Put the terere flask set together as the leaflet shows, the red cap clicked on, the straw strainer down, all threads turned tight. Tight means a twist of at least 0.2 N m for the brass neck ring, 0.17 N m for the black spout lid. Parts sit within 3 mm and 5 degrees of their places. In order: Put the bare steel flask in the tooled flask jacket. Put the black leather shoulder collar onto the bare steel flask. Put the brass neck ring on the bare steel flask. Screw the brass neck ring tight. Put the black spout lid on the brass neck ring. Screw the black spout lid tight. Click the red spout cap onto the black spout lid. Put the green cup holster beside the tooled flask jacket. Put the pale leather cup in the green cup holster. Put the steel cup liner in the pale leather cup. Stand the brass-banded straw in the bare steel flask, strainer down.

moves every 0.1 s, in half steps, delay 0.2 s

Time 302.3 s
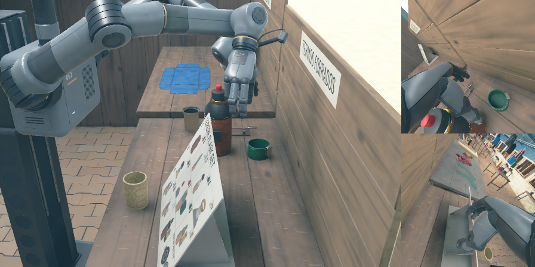C527 R526601479504600499462501407064t516507623i527587625m506587625r487541566e447548475 L539633569509599496452501412094t517509623i529399625m506398624r487460566e463552609

L540618491504526508500
L534608491504524506500
L520568494502516504500
L506524498
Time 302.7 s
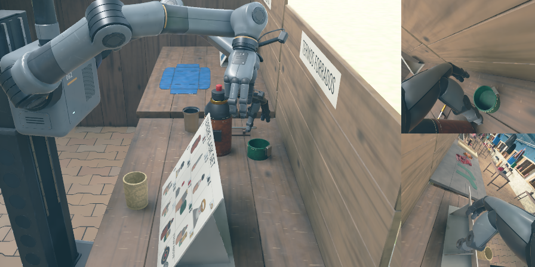C527 R526601479504600499462501407064t516507623i527587625m506587625r487541566e447548475 L548657567501600499436500423095t517509623i529398625m506397624r487460566e472566602

hold
L498498500500500498500
L500502500
L500520500
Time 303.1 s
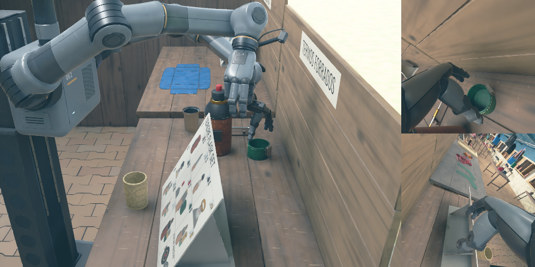C527 R525601479504600499462501407064t516507623i527587625m506587625r487541566e447548475 L550662567500600499433499426095t517509623i529398625m506397624r487460566e474572600

L500538502500498498500
L500544502
L498542500
L498538500
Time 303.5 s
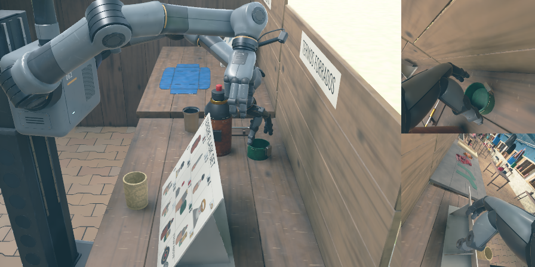C527 R526601479504600499462501407064t516507623i527587625m506587625r487541566e447548475 L550668567501600499433500425095t517509623i529398625m506397624r487460566e475574599

L500536500
L500522500
hold
L500498500
